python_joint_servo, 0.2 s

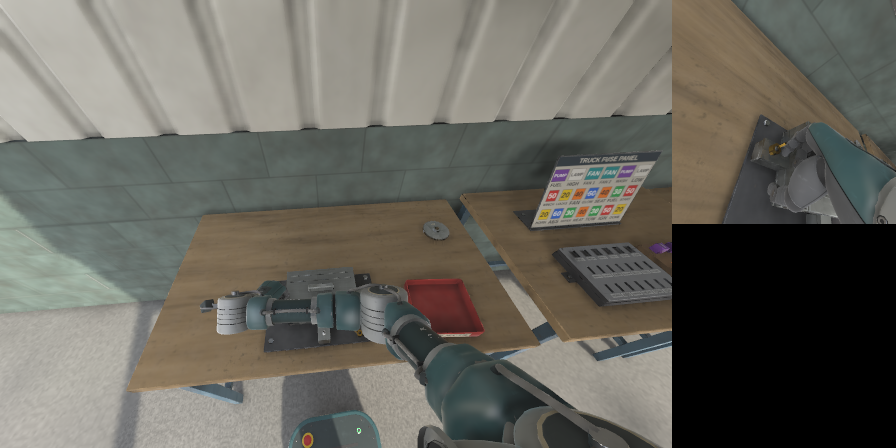R joints 44 -2 -86 82 8 -102 93, 447 133 885, -5 -15 -99, 96 -29 0, 27, tips 15 17 124, 15 76 125, 6 43 74, -10 41 66, -21 39 59. Torso joints 847. Base. Head -8 47. Camera 132 -12 1568, 67 -10 -73, -14 -99 0
arm.servo_j([0.772, -0.027, -1.505, 1.438, 0.144, -1.777, 1.629])
arm.gripper.move(0.027)
arm.move_thumb(0.015, 0.017, 0.124)
arm.move_index(0.015, 0.076, 0.125)
arm.move_middle(0.006, 0.043, 0.074)
arm.move_ring(-0.010, 0.041, 0.066)
arm.move_little(-0.021, 0.039, 0.059)
torso.move(0.847)
base.move(0.000, 0.000, 0.000)
head.move(-0.141, 0.819)

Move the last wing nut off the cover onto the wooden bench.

arm.servo_j([0.782, -0.052, -1.495, 1.390, 0.148, -1.754, 1.615])
arm.move_index(0.015, 0.077, 0.126)
arm.move_middle(0.006, 0.044, 0.073)
arm.move_little(-0.022, 0.039, 0.059)
